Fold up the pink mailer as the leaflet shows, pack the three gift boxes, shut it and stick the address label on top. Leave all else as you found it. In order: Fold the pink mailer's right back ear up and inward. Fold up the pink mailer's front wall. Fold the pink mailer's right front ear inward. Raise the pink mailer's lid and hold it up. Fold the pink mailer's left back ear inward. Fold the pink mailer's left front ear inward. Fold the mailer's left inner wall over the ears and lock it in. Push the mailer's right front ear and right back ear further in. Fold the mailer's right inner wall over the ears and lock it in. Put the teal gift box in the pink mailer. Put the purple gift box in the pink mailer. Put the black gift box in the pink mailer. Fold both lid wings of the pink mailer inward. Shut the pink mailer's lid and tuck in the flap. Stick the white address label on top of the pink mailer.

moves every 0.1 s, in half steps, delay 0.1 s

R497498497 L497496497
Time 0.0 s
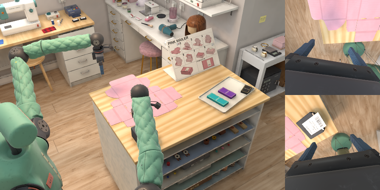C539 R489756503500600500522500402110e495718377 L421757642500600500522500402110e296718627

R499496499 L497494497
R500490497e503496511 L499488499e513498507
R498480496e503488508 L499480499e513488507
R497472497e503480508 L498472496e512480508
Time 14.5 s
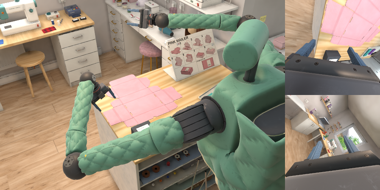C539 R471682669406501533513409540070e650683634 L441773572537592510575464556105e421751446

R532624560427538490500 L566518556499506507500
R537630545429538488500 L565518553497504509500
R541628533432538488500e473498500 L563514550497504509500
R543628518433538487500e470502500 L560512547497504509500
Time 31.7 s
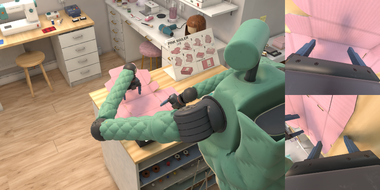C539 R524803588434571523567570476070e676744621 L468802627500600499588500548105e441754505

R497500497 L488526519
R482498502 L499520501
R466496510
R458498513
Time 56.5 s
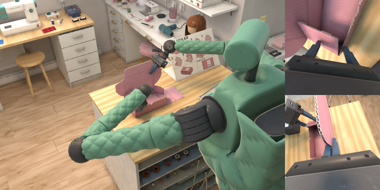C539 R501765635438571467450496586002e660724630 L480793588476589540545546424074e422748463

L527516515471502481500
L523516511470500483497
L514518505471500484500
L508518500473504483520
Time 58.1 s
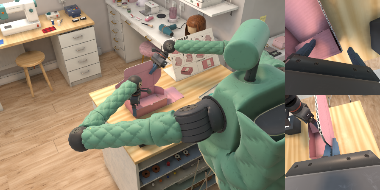C539 R501765635438571466450497586002e660724630 L478798584500600501477501403105e420740471

L486500506497538500500
L488500510499538501487
L488500513499536501500
L489500512500536500491
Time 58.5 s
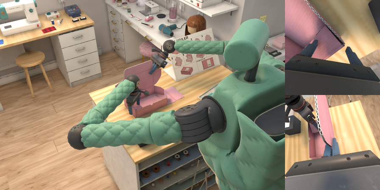C539 R501765635438571466450497586002e660724630 L475799586500600500450500413091e420738472

L489500515503538503500
L491500516504538507490
L495500517506536508500
L495500517507536507490
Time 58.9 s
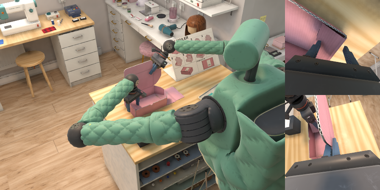C539 R501765635438571466450497586002e660724630 L473799590498600503428501431072e419736474

L496500519507536507500
L494500519509534508483
L494508521517520514500
L488516524527506517492
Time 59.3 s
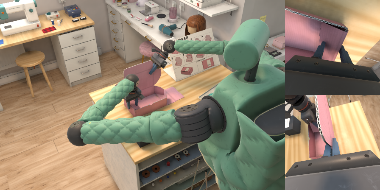C539 R501765635438571467450497587002e660724630 L471800594493599513414500449046e419736474

L484520529532500519500
L477520533529500519496
L474520536526500516500
L476514535522500512487
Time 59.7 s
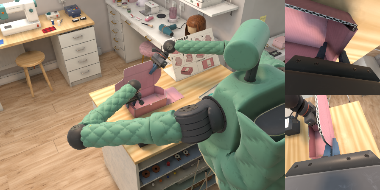C539 R501765635437571467451497587002e660724630 L466804601481593533413500450035e420739471

L481506518e503504506
L486502503504498504490
L484500496503498503490
L484498493502498504490
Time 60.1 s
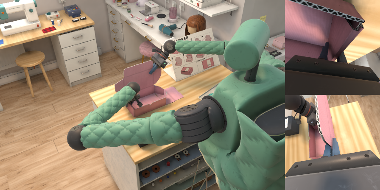C539 R501765635437570468452496587003e660724630 L464805603480590539413502451022e419738469

L487498493499496504490
L491496497497496506490
L494498497497496506491
L496498499497498506492
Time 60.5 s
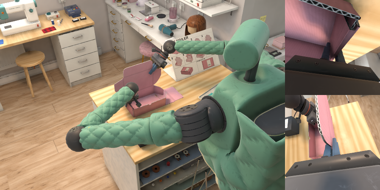C539 R500765635436570468452496587003e660724630 L462804603480590539413502450015e418738468

L496500499497498506492
L499500499499496504493
L500498500500496503495
L500498500500498503495
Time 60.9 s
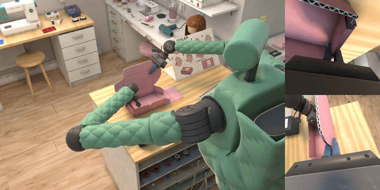C539 R501765635437571468452496587003e660724630 L462804602479590538413501450009e418738469

L500498500500498503495
L500500503499498501508
L495510512499500501500
L492520517500502500500
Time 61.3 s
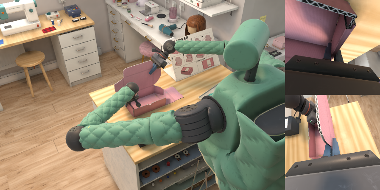C539 R501765635437571469452496587003e660724630 L461805603479590538413500452010e419738469

L493526513500502500500
L497528506
L499532501
L500536500
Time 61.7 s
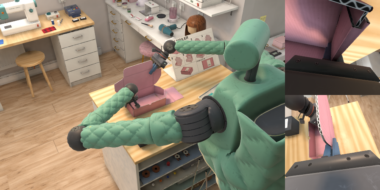C539 R501765635436571469452496588003e660724630 L461808605480591538412500453010e419739470

hold
L499530501
hold
L497526503509498505510
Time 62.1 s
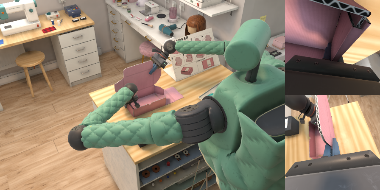C539 R501765635436571469452495588003e660724630 L461809604481592535412500453010e420739471

L497526503509498505504
hold
hold
hold
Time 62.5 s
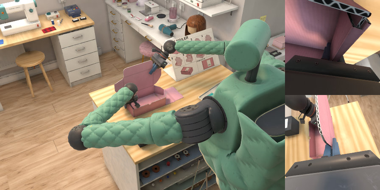C539 R501765635436571469452496588003e660724630 L461809604482592534412500453014e420739472

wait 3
R504502496494494497532 L496504504
R507496498 L496488504
R531470510499496499500 L497480506512500505500
R560440521504502501518 L499476504
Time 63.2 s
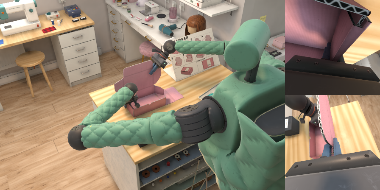C539 R502765636437571467451497587030e663723630 L460808605480591536412500453014e419739471

R585444511511504500500e571466498
R597470495514502497506e575470493
R589512484517502491500e561482491
R572550482516502485507 L500498500500500500486
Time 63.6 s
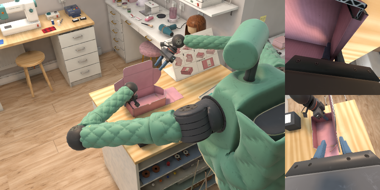C539 R520756638437574476453490588043e681715629 L461805605479590539412500453014e419738470

R548584487514502483500
R531602493511502480506
R524606495511502480500e480522501
R522600494509502481507e476518502 L501500499
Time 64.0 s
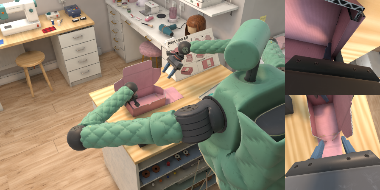C539 R529775635448584484453487587056e683718627 L460805605480590539412500453009e419738470

R524602495509504481500e475526501 L503502497
R518598492511504480500e465526503
R492578482513504477500
R461550472513504477503
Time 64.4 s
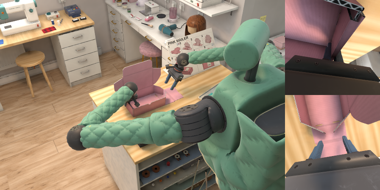C539 R533797634461592492454488588063e676722628 L460805605479590539412500453009e419738470

R442528465512502478500
R436514463512502478506
R436504463511502480500e384496510
R439498465509504484520e394494505
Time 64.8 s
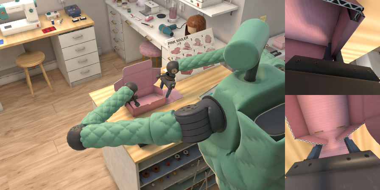C539 R521804627476597501453487587072e655722631 L460805605480590539412500453009e419738470

R444494469505502491500e412502500
R449496469503500497518e428512495
R452496472e440514494
R462496476e453510495
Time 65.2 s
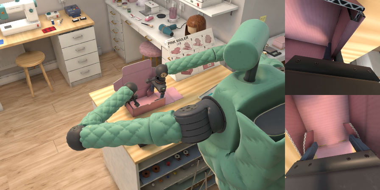C539 R508804620483598505453487588109e640722631 L460805605480590539411500454009e419738470

R483498486499500501500e472510495
R494490495499500501490e486502498 L503502500
R503450500500498503490
R508414500503496503490
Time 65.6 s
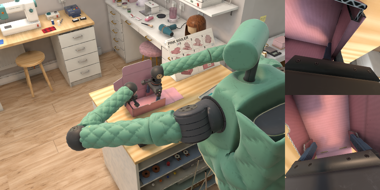C539 R504802618482598505453487587109e638720631 L460805605480590539411500454009e419738470

R523420508504486507500
R536452512509474511500
R542472517509468514500
R542482517510466515460e561490502
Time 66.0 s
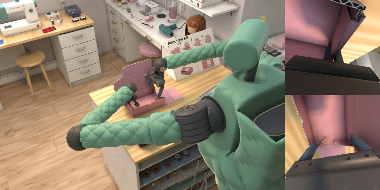C539 R509788620475597507442479579099e649715632 L460805605480590539412500453009e419738470

R542486514512468514460e561496499
R542486514512468514460e561500497
R542486514509468514460
R542486514509468514460
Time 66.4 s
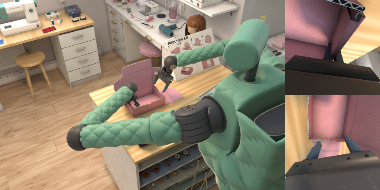C539 R518785624463593507428467560059e664712632 L460805605480590539412500453009e419738470

R542486514512468514460
R542488514512468514470
R543490516510468515500
R543494516510468515500
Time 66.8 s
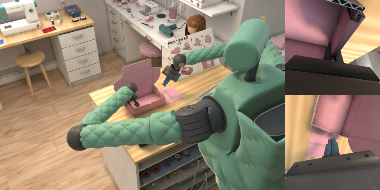C539 R527783627452588504419454538000e680712629 L460805605480590539412500453009e419738470

R543502516510468515500
R544508517510468515500
R545520520512468514500
R547530522512466514500e540514483
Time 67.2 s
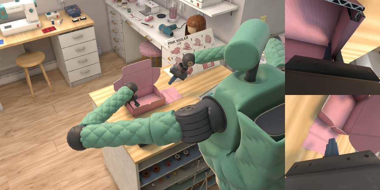C539 R536784631442582498419443513000e693714625 L460805605479590539412500453009e419738470

R546536524510468515500e535518483
R548542525510468515500
R549546524512468514500
R549544524512466514500
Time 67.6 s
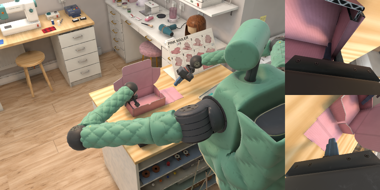C539 R546793637435576489425435489000e703718620 L460805605479590539412500453009e419738470

R547542522512466514500
R546542521512470514500
R527524512506482508500
hold
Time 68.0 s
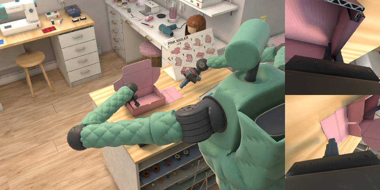C539 R556803642432570480437429468000e709725616 L460805605479590539412500453009e419738470

R499496499501498501500
hold
hold
hold
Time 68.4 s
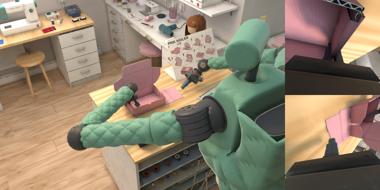C539 R557803642431570479438429467000e709726616 L461805605479590539412500453009e419738470

hold
R498496496
hold
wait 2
R494518500e475510509 L500502497501500496500
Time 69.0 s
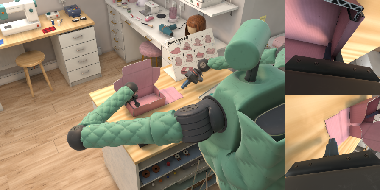C539 R557803642431570479438429467000e709726616 L461805605479590539412500453009e419738470

R489538503 L498502496504500490500
R492528503 L498502496505500488500
R496508496 L498502496505500488500
R483496486
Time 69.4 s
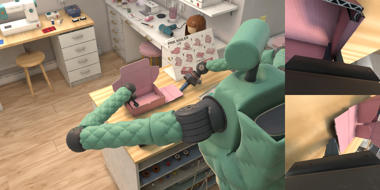C539 R555809643431570479438429467000e706728616 L460805605486589542412508453009e418738467

R465496479
R457498476 L500502497
R455494477501502499510
R451476488509510503509e462488520 L501502499497500503500
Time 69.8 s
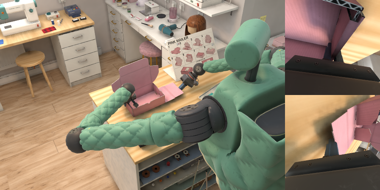C539 R547808639432570480437429467000e701729619 L459805605485590542412507453009e418738466

R443456496516518509540e463474523 L511502502496500504500
R439448506519520509540e460476523 L513502501497502503500
R438448508519520509540 L514502500497504503500
R441450505516516509540
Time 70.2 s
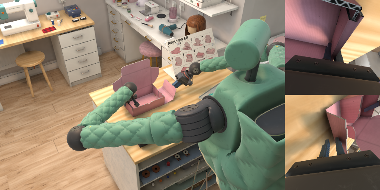C539 R535799640426567498437430467041e695723623 L460805605478590538413500451009e419738470

R449454502512512508529 L508502500
R452460493507510504500
R450468486504506501500
R450482480
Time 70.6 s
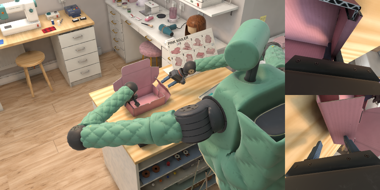C539 R524791639424565506437430467070e689725624 L460805605479590538413500452009e419738470

R450496475501502501496
R452508472
R452512472501500499490
R461514477507500487500
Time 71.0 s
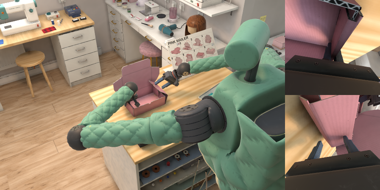C539 R513792634424564507437430467061e679730626 L460805605479590539412500452009e419738470

R474516484513500474500
R487512491517500470500
R493506493517500470500
R497506494516500468500
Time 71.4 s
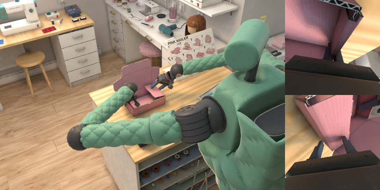C539 R509795631439577515425448460061e667727629 L460805605479590539412500452009e419738471

R496506496515500470500
R496508496516500468500
R500508497516500468500
R500508497516500468500
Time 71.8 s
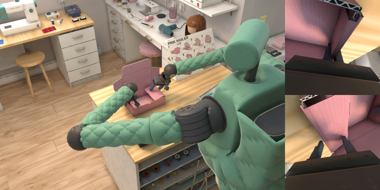C539 R508797631457587525416471455061e654721631 L460805605479590539412500452009e419738470

R500508497517500470497
R503508500517500470500e424476503
R506510503516502471477e428478501
R506522505511500483500
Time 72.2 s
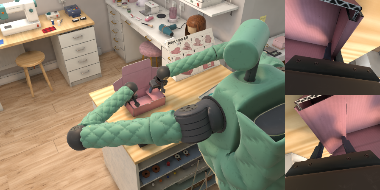C539 R508799631478590536412497453040e641715632 L460806605479590539412500452009e419738470

R503536506505500494493
R506536505
R506528503501500501487
R507514504
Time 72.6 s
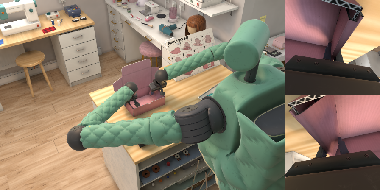C539 R510804633480590539412501453026e640717632 L460806605478590538412499452009e419738471

R509510503499500501490
R514506505500502500490
R516506507500502497490
R513504507501502496490
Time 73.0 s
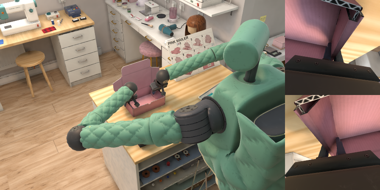C539 R510804633478590538412498453022e642717632 L460806605479590539412500452009e419738470

R512502505501502496490
R507502504501500496490
R506504503501500496490
R506504503503502494491
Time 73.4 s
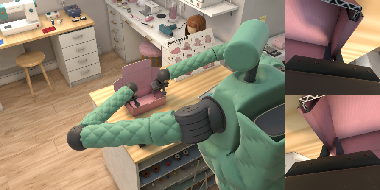C539 R511804633477590538412498452017e643717632 L460806605479590539412500452009e419738471

R506504503503502494491
R504504501501500496492
R504506501501500499493
R503504500501502499494
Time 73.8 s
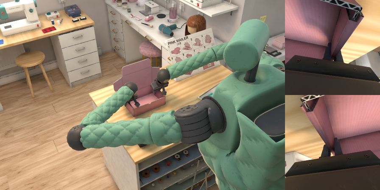C539 R512804634478590539412499453009e643717632 L460806605479590539412500452009e419738471

R501504499500502497495
R501504499499500499495
hold
hold
R496516502500500500509
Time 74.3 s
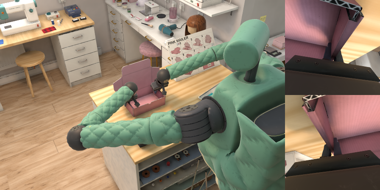C539 R512804634479590539412500453009e642716632 L460806605479590539412500452009e419738471

R490526505
R490536505
R494530500499500501500
R499530499
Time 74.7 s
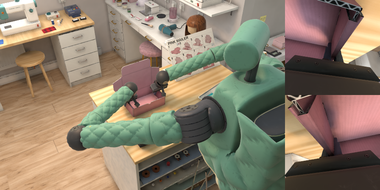C539 R511808635480590538412500452010e641719631 L460806605479590538412500452009e419738470

R499532499
R497532500
hold
hold
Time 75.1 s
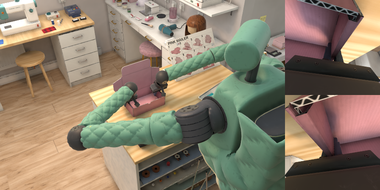C539 R511809634481592535412500452010e640719631 L460806605479590538412500452009e419738471

R497526503509500505510
R497526503509500505504
hold
R497526503
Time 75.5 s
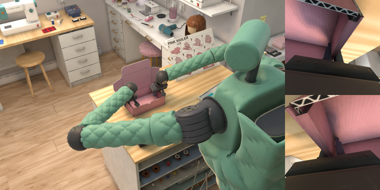C539 R511810634481592533413500451014e640719631 L460806605479590538412500452009e419739471

hold
hold
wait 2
R499524504513504504512 L506502500500502500517
hold
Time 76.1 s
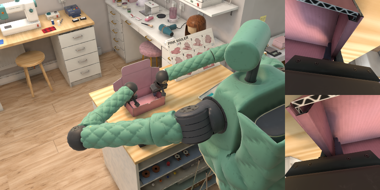C539 R511810634481592533413499451015e640720631 L460806605479590538412500452012e419739471

L506500500
hold
R505504491 L509478481499500499500
R517470467510504504500 L522450453493498496500
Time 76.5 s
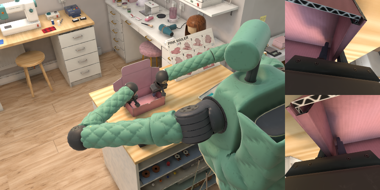C539 R511809633481592533413500451026e640719631 L461805604479590538412500452026e419738470

R527430451504502501500e519470506 L525420441488498492500
R527400451497500497500e516450509 L525400450485498489500
R537402458491500495540e520452508 L514406464484492485524
R553416467487500493540e536462506 L498428479485482481500
